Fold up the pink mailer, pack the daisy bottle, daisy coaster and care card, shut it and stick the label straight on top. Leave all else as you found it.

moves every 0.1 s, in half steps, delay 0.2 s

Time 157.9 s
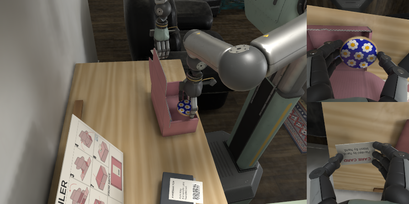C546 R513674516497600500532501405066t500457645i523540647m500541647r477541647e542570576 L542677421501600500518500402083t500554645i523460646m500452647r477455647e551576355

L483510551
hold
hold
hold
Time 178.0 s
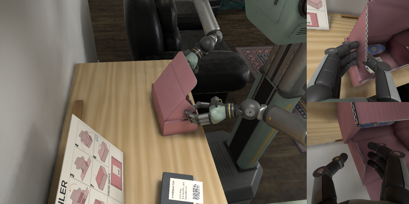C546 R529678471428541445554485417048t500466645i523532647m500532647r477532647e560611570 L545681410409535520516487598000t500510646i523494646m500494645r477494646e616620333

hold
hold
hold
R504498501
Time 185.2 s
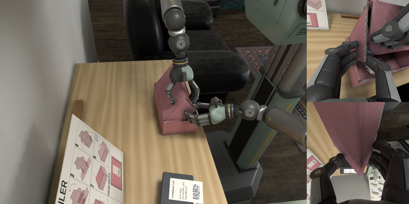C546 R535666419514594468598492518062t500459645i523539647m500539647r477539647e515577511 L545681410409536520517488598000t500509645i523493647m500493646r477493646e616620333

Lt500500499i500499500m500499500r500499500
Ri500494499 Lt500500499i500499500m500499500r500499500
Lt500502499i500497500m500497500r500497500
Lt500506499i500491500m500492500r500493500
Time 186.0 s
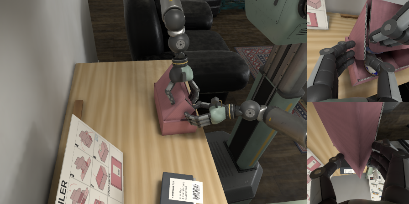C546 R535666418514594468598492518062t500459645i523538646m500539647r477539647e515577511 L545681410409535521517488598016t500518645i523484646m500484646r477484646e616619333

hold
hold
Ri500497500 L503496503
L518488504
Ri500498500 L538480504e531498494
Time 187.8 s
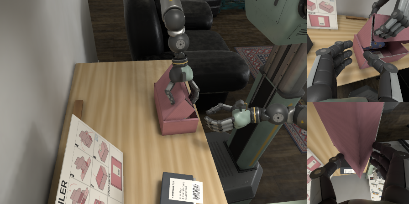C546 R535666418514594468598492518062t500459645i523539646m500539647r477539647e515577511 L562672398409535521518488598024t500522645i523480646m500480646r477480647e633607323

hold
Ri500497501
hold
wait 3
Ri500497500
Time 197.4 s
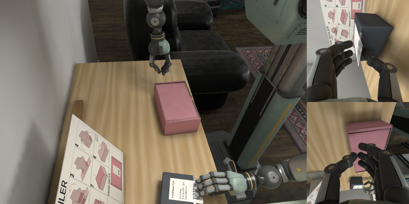C546 R514664463513598485598490518000t500490645i523510647m500506647r477506647e519565540 L550693334402517486517599498016t500517645i523480646m500483646r477480647e647614331

Rt500505498i500498499m500496498r500498499 Lt500493498m500510496
Lt500493498m500511496
Rt500505498 Lt500489496m500511495
Lt500487494
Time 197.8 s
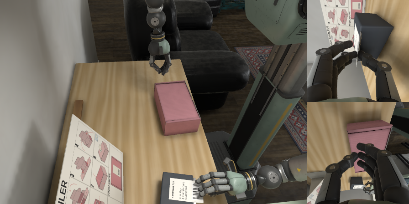C546 R514664463513598485598490518000t500492645i523506646m500506648r477504646e519565540 L549693334402517486517599498000t500507643i523480646m500493643r477480647e647614331

Rr500499500 Lt500485493
Lt500484492
L501498501
hold
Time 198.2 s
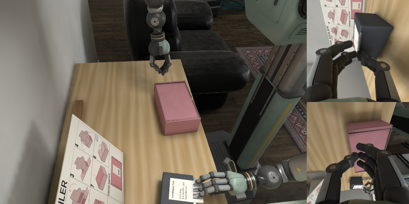C546 R514664463513598485598490518000t500493645i523506646m500507648r477503646e519565540 L549693334402517486517598498000t500504643i523480646m500492643r477480647e647614331

Rt500503498
hold
Rm500496498 L501494501
L504470501
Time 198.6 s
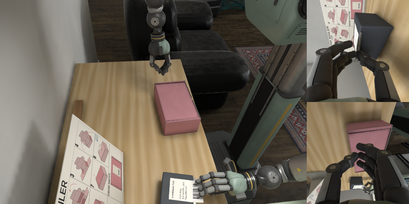C546 R514664463513598485598490518000t500493645i523506646m500507648r477502646e519565540 L549693334402517486517598498000t500503643i523480646m500490644r477480647e647614331

L510442501
L523418506
L528408514
L523418542500496500500
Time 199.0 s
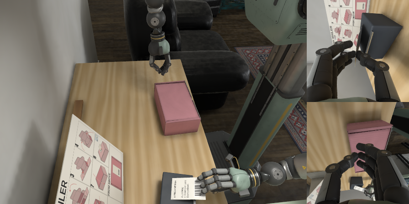C546 R514664463513598485598490518000t500493645i523506646m500507647r477502646e519565540 L551685334402517486517598498000t500502643i523480646m500490644r477480647e648609327

L511438574499494501500
Rm500497499 L500462599499492501500
L492482610501492501500
L489492613501492501500
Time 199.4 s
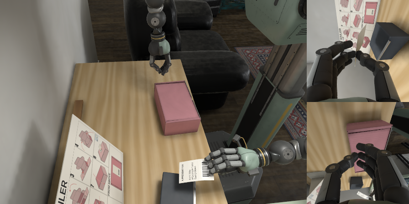C546 R514664463513598485598490518000t500493645i523506646m500507647r477502646e519565540 L554670343403517483518598498000t500502643i523480646m500490644r477480647e650599322

L487496612499492501500e533588581
L487498612499492501500e535590598
Rt500502499 L489498610499492501500e531584607
L486498610500492500500e521576615
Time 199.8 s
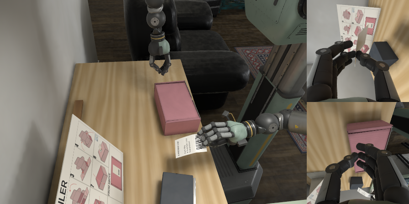C546 R514664463513598485598490518000t500493645i523506646m500507647r477502646e519565540 L551668370404517476518598500000t500502643i523480646m500490644r477480647e655615335

L487498612500492500500e521568626
L486496610500492500500e513558632
L489498610500492500500e513546637
L487498612501492501500e502536637
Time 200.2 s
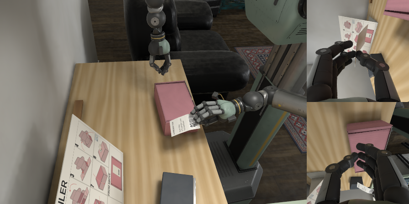C546 R514664463513598485598490518000t500493645i523506646m500507647r477502646e519565540 L548668394406517469517598501000t500502643i523480646m500490644r477480647e661632361

L487498609501492501500e489526630
L487498609500492500500e490512634
L489500610500492500500e486502636
L489500607500492500500e462502615
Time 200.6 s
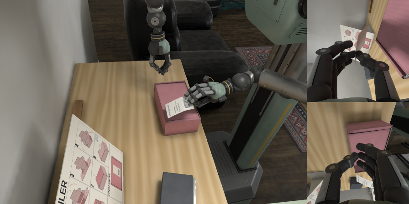C546 R514664464513598485598490518000t500493645i523506646m500507647r477502646e519565540 L545668419408516463517599502000t500502643i523480646m500490644r477480647e661640391

L489498602500492500500e439506589
L493496561e453506550
hold
L503500497
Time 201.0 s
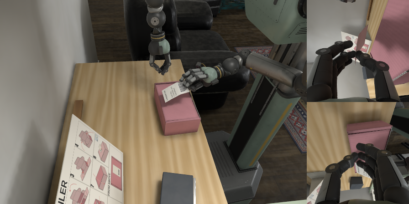C546 R514664464513598485598490518000t500493645i523506646m500507647r477502646e519565540 L542668441411516458517599503000t500502643i523480646m500490644r477480647e654641416

hold
hold
hold
L501500499
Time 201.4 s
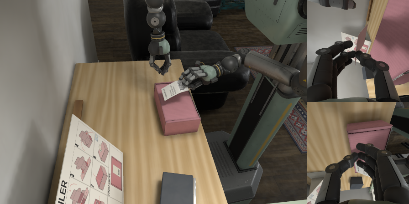C546 R514664463513598485598490518000t500493645i523506646m500507647r477502646e519565540 L542668442411517458517599503000t500502643i523480646m500490644r477480647e652641418

L501500496
hold
hold
hold
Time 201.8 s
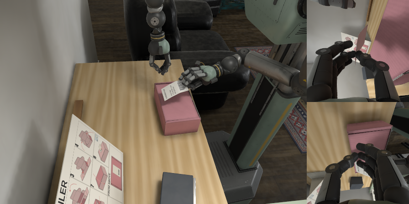C546 R514664464513598485598490518000t500493645i523506646m500507647r477502646e519565540 L542668442411517458517598503000t500502643i523480646m500490644r477480647e652642418

hold
R510512470508498500500 L500524500e487504501
R517524441517498500500 L500548500501500499500e470510499
R520530426520498500500 L500544497503500492500e472510497
R518530428518498501500 L503530497503500486500e484504499
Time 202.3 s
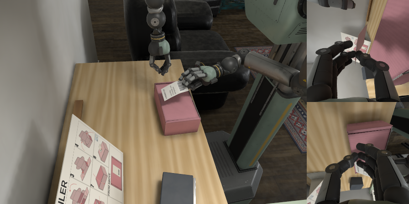C546 R514665462513598487598489518000t500493645i523506646m500507647r477502646e518566536 L542670442411516458517599503000t500502643i523480646m500490644r477480647e651642418

R520532441514498500500 L508524503503500483500e494500503
R520536449508498500500 L510520504504500482500e499500504
R518540456 L507518504504500482500e499502501
R516542465501500501500 L504516501503500483500e494502500
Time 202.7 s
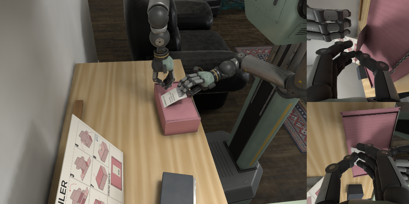C546 R518672447514599500597486518000t500493645i523506646m500507647r477502646e514570512 L542679442413525458526597505000t500502643i523480646m500490644r477480647e647643417

R513540479 L503508500501500490500e493502499
R510536493
R506532500
R504526501
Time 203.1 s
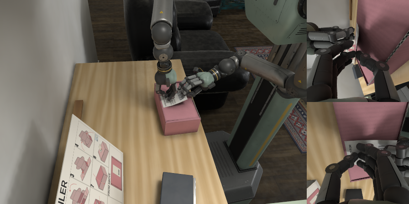C546 R521682439514599503597486518000t500493645i523506646m500507647r477502646e516576501 L543682442417536458536593507000t500502643i523480646m500490644r477480647e646643417

R507520501t500505498i500498499m500494498r500498499
Rt500512494i500493497m500489495r500493496
Rt500519489i500489495m500484493r500490495
Rt500519489
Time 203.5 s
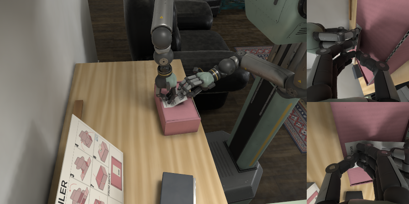C546 R521685439513599502597487518000t500495643i523506646m500508647r477502646e517579500 L543683442417536458537593507000t500503643i523480646m500490644r477480647e646643417

hold
Rt500518490i500498499m500483494
hold
hold
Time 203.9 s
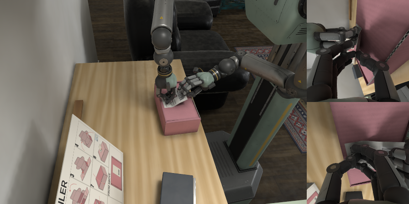C546 R521685439514599502597486518000t500498642i523496641m500509646r477493641e517579500 L543683442417536458537593507000t500502643i523480646m500490644r477480647e646643417

hold
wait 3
Lt500500499m500507497
Lt500501500m500499500
Lt500502500i500499500m500498500
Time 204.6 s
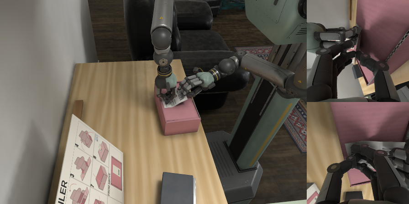C546 R521685439514599502597486518000t500499642i523495641m500510646r477492641e517579500 L543683442417536458537593507000t500502643i523480646m500490644r477480647e646643417

Lr500499500
Lt500501499i500498500m500498500r500498500
Lt500501500i500498500m500498500r500497500
Lt500506500i500495500m500495501r500494500
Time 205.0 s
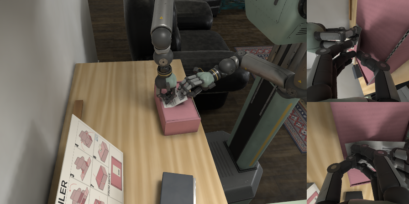C546 R521685439514599502597486518000t500499642i523495641m500510646r477492641e517579500 L543682442417536458537593507000t500505643i523480646m500488644r477480647e646643417

Lt500515501i500493500m500491502r500493500
Lt500520501r500496500
Lt500521502i500497501r500499500
Lt500520501i500500501m500498501r500501500
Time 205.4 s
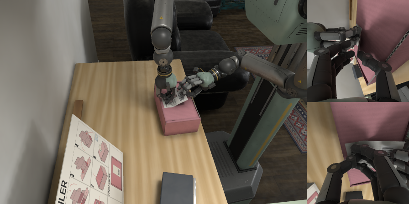C546 R521685439514599502597486518000t500499642i523495641m500510646r477492641e517579500 L543682442417536458536593507007t500509643i523475646m500484645r477475647e646643417

L503506500t500518502i500502500m500500501r500502500
L504506501t500517502i500503500r500503500
L507504501i500503500r500503500
L513504501i500503500r500503500
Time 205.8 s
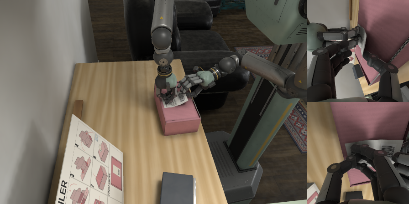C546 R521685439513599502597486518000t500499642i523495641m500509646r477492641e517579500 L543681442417537459537593507025t500521643i523473647m500479646r477474647e646643417

L523502503i500503500r500503500e521492507
L535502504t500507501i500503500r500503500
Rt500516490m500481494 L544500507t500504500i500503500
Rt500514491 L547494487499502501500t500501500e525500472
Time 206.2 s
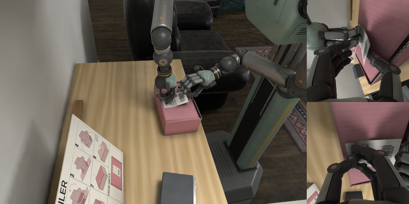C546 R521685439514599502597486518000t500500642i523495641m500510646r477492641e517579500 L544680442417537459537593507033t500530645i523476647m500479647r477477647e648643417

L547484453499506501500t500498499e549496436
Rt500508494i500501500 L540476421500508503500t500495499e569486419
Rt500506496i500501501r500501500 L530474408500508503500t500492498e581474425
L524474402499506501500t500490498e571472426
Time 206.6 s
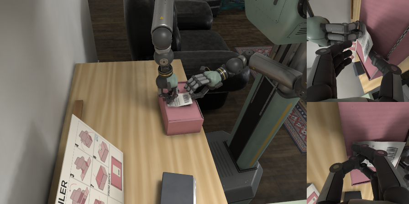C546 R523685439515599502597485518000t500507638i523495641m500515648r477492641e517579500 L550679441415535460536593506037t500534647i523479647m500479647r477479647e655642411

Rt500502499i500503502m500480494r500503502 L518472402499504501500t500489498
Rt500495503i500506503m500485497r500507504 L507474405497504503500t500494499
Rt500490504i500509504m500489498r500509505 L500478404499504501500t500497500
Rt500489504m500491498r500508503 L500480404500504503500
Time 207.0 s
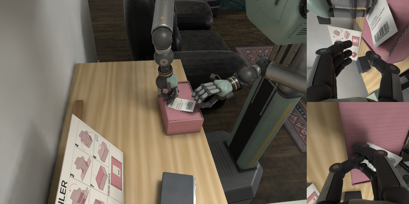C546 R523685439515599502597485518000t500506639i523497642m500514648r477493641e517579500 L555673419412533465534594504029t500526645i523479647m500479647r477479647e669637394

Rt500492503m500491498 L501478405
Rt500496502m500490498r500503501 L504478408499502501500
Rt500507496i500496498m500486496r500498499 L503478407499504501500e498452397
Rt500515492i500492496m500481494r500492497 L501478405500504503500e493444394
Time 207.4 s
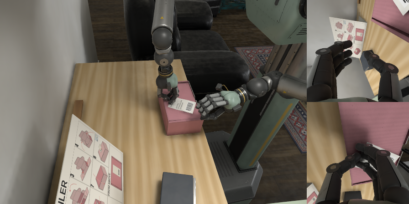C546 R523685439515599502597485518000t500496643i523505646m500513648r477501645e517579500 L556668397411531467532595503026t500523645i523479647m500479647r477479647e672631373

Rt500519489i500490495m500479493r500490495 L503478404500504503500e491436398
Rt500513492i500494497m500481494r500494497 L501482431e491450426
Rt500505497i500501500m500484495r500501500 L499490470
Rt500497501i500506503m500487497r500506503 L499498496
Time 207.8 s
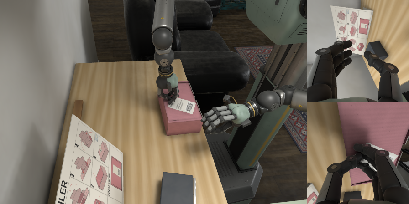C546 R523685439515599503597485518000t500502640i523499643m500513648r477496643e517579500 L557663376409530470531595502026t500523645i523479647m500479647r477479647e671619350

Rt500492503i500509504m500491498r500509504
Rt500493503m500491499
Ri500504502r500504502
Rt500501500i500499500m500489498r500500501
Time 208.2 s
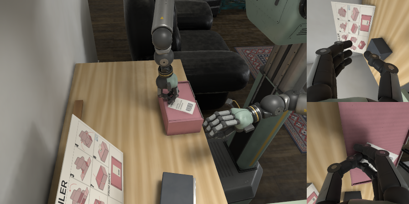C546 R523685439515599502597485518000t500500641i523501644m500513648r477498644e517579500 L557662372409530470531595502026t500523645i523479647m500479647r477479647e670616345

Rt500510495i500494498m500484496r500495498 L497502503
Rt500518489i500490495m500479493r500490495
Rt500517490
Rt500508495i500497499m500482495r500497499
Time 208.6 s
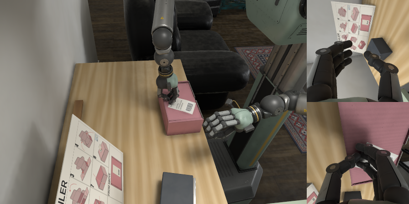C546 R523685439515599503597485518000t500498642i523503645m500513648r477501645e517579500 L557662372409530470531595502026t500523645i523479647m500479647r477479647e670616346

Rt500500499i500504502m500486496r500504502
Rt500494503i500508504m500489498r500508504
Rt500492504i500508504m500491499r500508504
R494508506t500494503 Lt500503500i500497500m500496500r500497500
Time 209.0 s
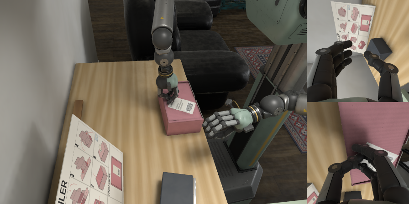C546 R523685439515599503597485518000t500503639i523497642m500513648r477494642e517579500 L556662372409530470531595502026t500523645i523479647m500479647r477479647e670616346

R494488506i500503501 Lt500506500i500493500m500493500r500493500
R511476508t500505497i500498498m500487496r500498498 Lt500510500i500490500m500490500r500490500
R548480511499500507500t500510494i500495497m500488495r500495497 Lt500511500i500489500m500489500r500488500
R562500514497500508500t500505498i500498499m500493497r500499499 Lt500510500i500491500m500491500
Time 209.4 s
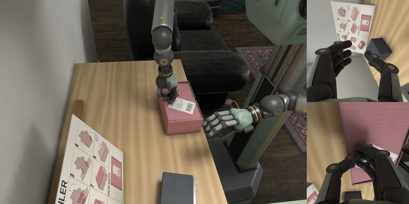C546 R522684439514599503597485518000t500496643i523505646m500510648r477501646e516578501 L556662372409530470531595502031t500525645i523477647m500476647r477477647e670616346

R541524510t500498501i500503502m500496499r500503502
R514532506i500504502m500496498e504514493
R501520501
R501504501 Lr500499500
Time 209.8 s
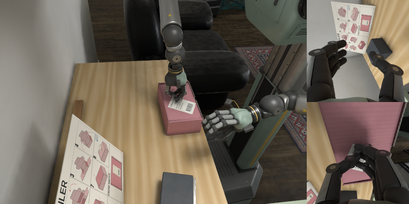C546 R531685441510599501598490518000t500496642i523502645m500509648r477499644e516580504 L556662372409530470531595502052t500535645i523466647m500466647r477466647e671616346

R506482503t500507497i500497499m500492498r500497499
R520472506t500515492i500492496m500487495r500492496
R544480510t500520488i500490495m500484493r500490494
R551502511t500518489i500492496
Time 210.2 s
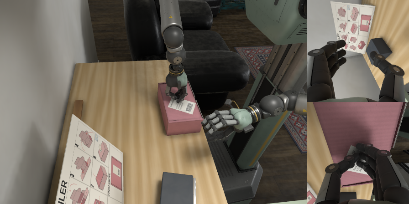C546 R532684441511599502598489518000t500495643i523505646m500509648r477502646e516579503 L556662372409530470531595502054t500537645i523465647m500465647r477465647e670616346

R533528507t500516491i500496498m500482492r500496498
R513536504r500499500
R503522503
Rt500509495i500502502m500484494r500503502
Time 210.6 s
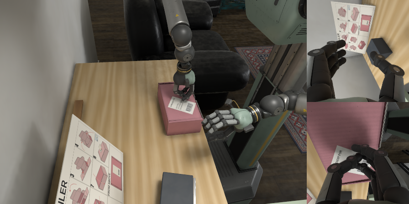C546 R540685442510599502598490518000t500501640i523495641m500511649r477492641e517581504 L556662372409530470531595502054t500537645i523465647m500465647r477465647e671616346

Rt500502498i500505503m500487496r500505503
Rt500496501i500508504m500491498r500508504
Rt500493502i500508503m500494499r500508503
Rr500506502
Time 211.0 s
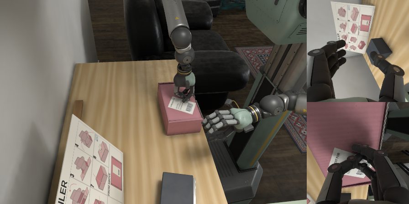C546 R541686443511599502598489518000t500501641i523497643m500511648r477494642e517581504 L556662372409530470531595502054t500537645i523465647m500465647r477465647e670616346

Rt500496501 L500498503
hold
Rt500502499i500499500m500494499r500499500 L501498501
Rt500511495i500495498m500488497r500495498 L501498501
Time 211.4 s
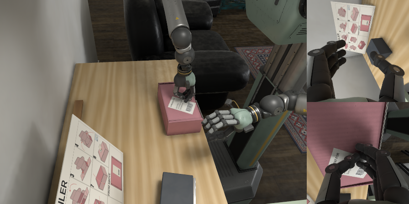C546 R541686443511599502598489518000t500496642i523504645m500510647r477501645e517582504 L556662372409530470531595502054t500537645i523465647m500465647r477465647e670616346

Rt500519490i500490496m500484494r500491496
Rt500518490i500491496m500483494r500491496
Rt500516491
R497492503500500506500t500510494i500501500m500485495r500501500
R496458501497500514500t500491502i500517504m500501499r500516504
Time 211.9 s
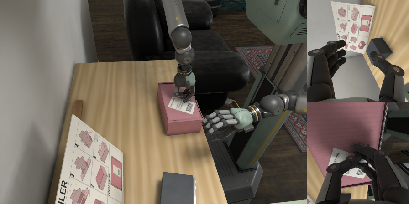C546 R541686443511599502598489518000t500501640i523497643m500510647r477495642e517582504 L556662372409530470531595502054t500537645i523465647m500465647r477465647e670616346

R493430513496500516500t500471505i500528505m500513499r500531505
R486426540493500513500t500466504i500531504m500520499r500535504
R476442566493500507500t500472503m500517500
R468458583490500501500t500480501i500518500m500515499r500518500e503462613
